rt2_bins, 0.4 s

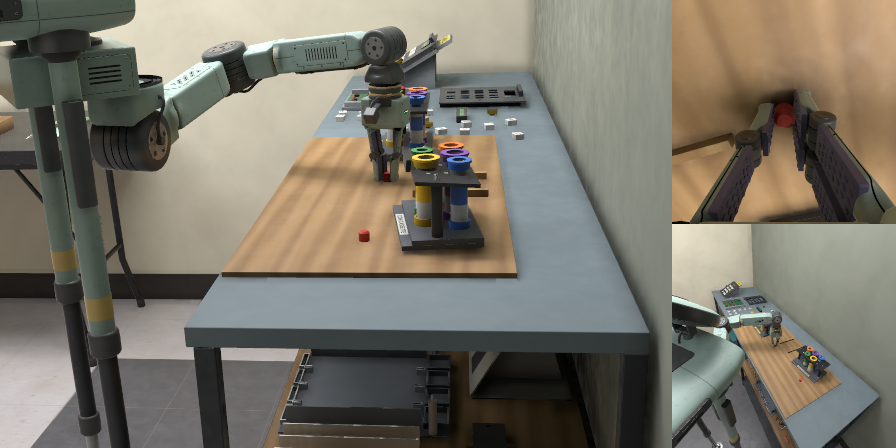R 709 -74 31, 0 0 -100, -60 80 0, 16. Base. Camera -180 -1604 502, 43 85 -31, 89 -46 -5

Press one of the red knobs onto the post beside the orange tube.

0 125 112 152 128 128 128 254 128 128 128
